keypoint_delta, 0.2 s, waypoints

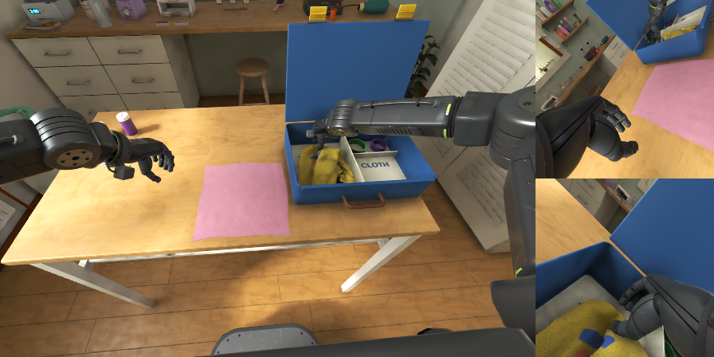R 158 489 526, 0 100 4, -11 -4 99, 25, tips 12 21 104, 18 58 105, 3 58 105, -10 59 102, -24 60 92. L -243 399 331, 0 100 0, -43 0 -91, 23, tips 12 -22 104, 17 -57 105, 3 -57 105, -10 -57 102, -24 -59 92. Base. Camera 542, 0 79 62, 100 0 0

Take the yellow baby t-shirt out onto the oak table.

R500476500501499496498499504t500499500i500500500m500500500r500500500l500500500 L500500500502500504498500496t500500500l500501500 B500500500
